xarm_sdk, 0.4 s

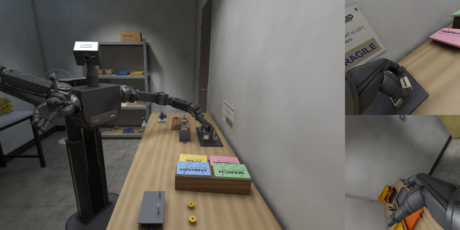R 436 -428 408, 99 -15 2, -13 -92 -38, 81, tips 13 -10 103, 18 89 104, 3 90 105, -11 90 102, -24 88 86. L 607 406 65, 10 -29 -95, -94 -33 0, 26, tips 12 -19 104, 20 -58 105, 6 -58 105, -8 -34 51, -18 -33 46. Base. Camera 1015 -708 566, -49 82 -29, 86 52 0
right.set_servo_cartesian([436.4, -428.4, 407.8, -87.6, -67.8, -100.8])
right.set_gripper_position(850)
right.move_thumb(12.5, -10.4, 103.3)
right.move_index(17.7, 89.0, 104.3)
right.move_middle(3.3, 89.6, 105.3)
right.move_ring(-10.5, 89.9, 102.2)
right.move_little(-23.6, 87.9, 85.7)
left.set_servo_cartesian([606.7, 406.2, 65.5, -179.9, -18.2, -70.6])
left.set_gripper_position(278)
left.move_thumb(12.2, -19.1, 104.4)
left.move_index(20.1, -57.9, 105.2)
left.move_middle(5.7, -58.4, 105.1)
left.move_ring(-8.0, -33.8, 50.6)
left.move_little(-17.6, -32.9, 45.6)
base.move(0.0, 0.0, 0.0)

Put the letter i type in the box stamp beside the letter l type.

right.set_servo_cartesian([436.8, -428.2, 407.7, -87.6, -67.8, -100.8])
left.set_servo_cartesian([606.5, 406.4, 71.9, -179.9, -17.8, -71.0])
left.set_gripper_position(124)
left.move_thumb(13.2, -24.1, 103.4)
left.move_index(19.8, -55.8, 105.1)
left.move_middle(5.7, -56.4, 104.1)
left.move_ring(-8.0, -34.8, 49.6)
left.move_little(-17.6, -33.9, 44.6)
base.move(0.0, 0.2, 0.0)
